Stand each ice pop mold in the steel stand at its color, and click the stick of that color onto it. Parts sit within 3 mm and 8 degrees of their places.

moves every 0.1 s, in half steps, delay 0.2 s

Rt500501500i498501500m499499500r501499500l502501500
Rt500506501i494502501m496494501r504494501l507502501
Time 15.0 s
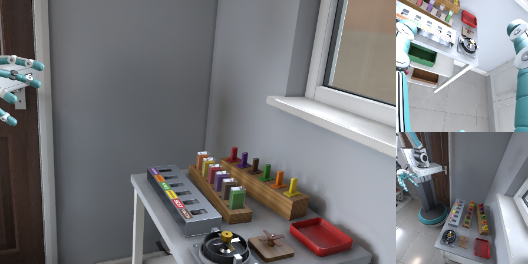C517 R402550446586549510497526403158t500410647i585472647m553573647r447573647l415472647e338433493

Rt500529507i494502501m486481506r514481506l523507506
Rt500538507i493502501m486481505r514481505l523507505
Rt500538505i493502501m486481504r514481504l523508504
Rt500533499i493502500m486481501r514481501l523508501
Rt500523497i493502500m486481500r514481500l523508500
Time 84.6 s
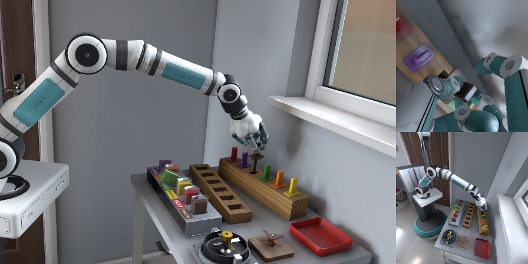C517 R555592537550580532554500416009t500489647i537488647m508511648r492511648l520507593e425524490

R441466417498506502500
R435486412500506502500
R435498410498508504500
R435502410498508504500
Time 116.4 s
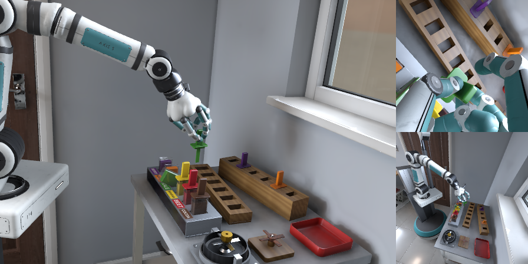C517 R500584513550584523542499409009t500489647i537488647m508510647r492511648l520507593e373505476

R465520491
R488514497500502502500
hold
R500498498
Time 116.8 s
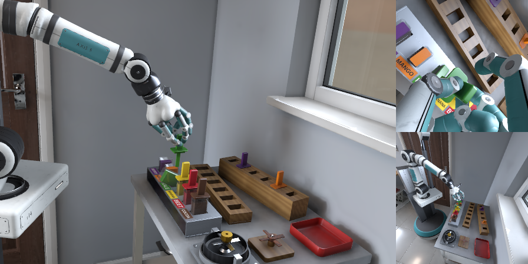C517 R490588512549584521540500409009t500489647i537488647m508510647r492511648l520507593e365505474

hold
hold
hold
R500500498494504503500
R500506498490508503500
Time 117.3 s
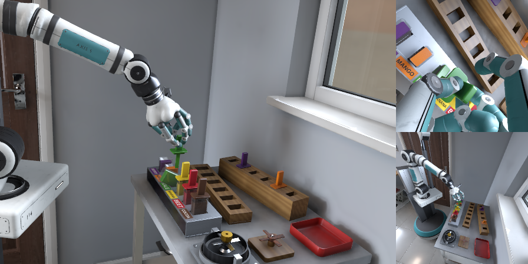C517 R490588512549584521540500408009t500489647i537488647m508510647r492511648l520507593e365505474

R500520500492506501500
R498534498
R498546498
R498554498
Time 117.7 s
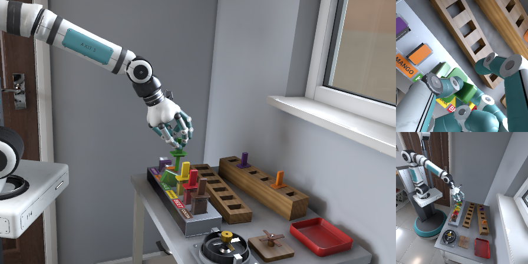C517 R490592512549586515537495407009t500489646i537488647m507510647r493511648l520507593e368505474

R498550498
R494546496t500501501
R494548496r498497500
R494550496t500499502
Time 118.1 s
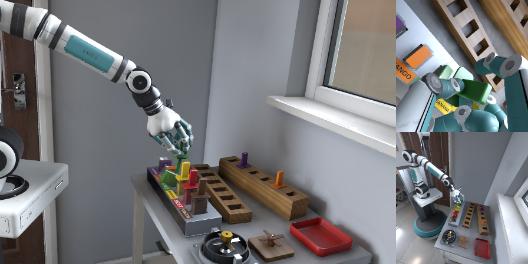C517 R491597512551584516537495407008t500491645i537488647m511511648r499513646l520507593e370505475

R493552493498500506500r497496500
R487554489500500502500
R483554489500500500500
R483556489500500500500
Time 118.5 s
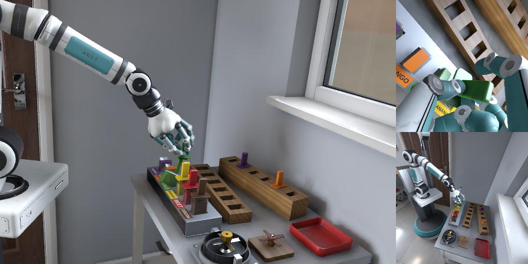C517 R492597513554582517536496407009t500493644i537488647m511512649r500515647l520507593e369505475

R485556489
hold
hold
hold
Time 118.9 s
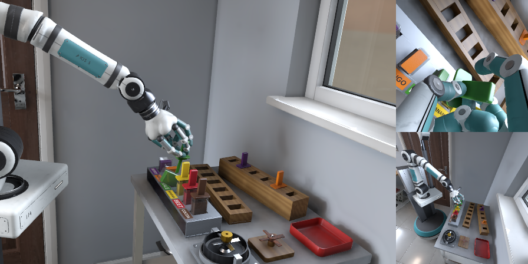C517 R492597512558579519536496407010t500496642i537488647m512514649r500517647l520507593e367505474

R490538495497500508500
R494522498500500504500
R498506500500500502500
R500490500500500500500
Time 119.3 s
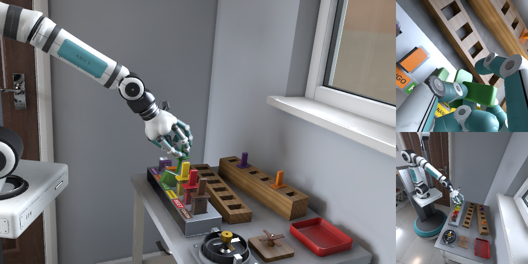C517 R491597512559579519536496407010t500496643i537488647m512514649r499517648l520507593e366505474

R500476500
R500462500t500503499m495494497r499497500
R500462498t500507497m498496498r500497500
R500472498t500507496r500498499
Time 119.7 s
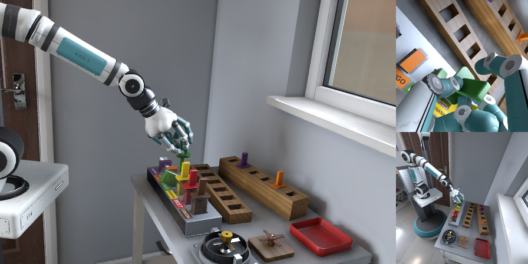C517 R492593512558579519536495407009t500488648i537488647m509511648r496511647l520507593e364506473

R498486498r499497499
R498494498m498495498r498496499
hold
hold
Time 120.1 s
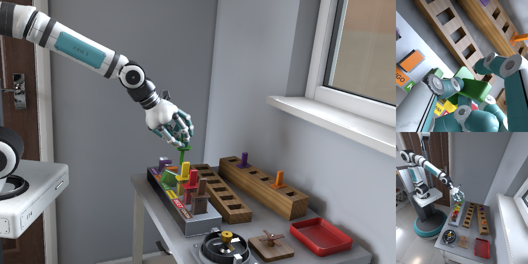C517 R491589512558579519536495407009t500490647i537488647m510512648r496512647l520507593e363506473

hold
hold
R500502498
hold
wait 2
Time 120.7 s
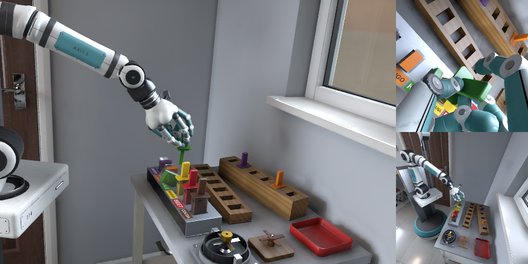C517 R492589512558579519536495407009t500489647i537488647m510511649r496512648l520507593e363505473

R506488499
R520478502500498498500
R550478506500496498500
R579488513500494498500
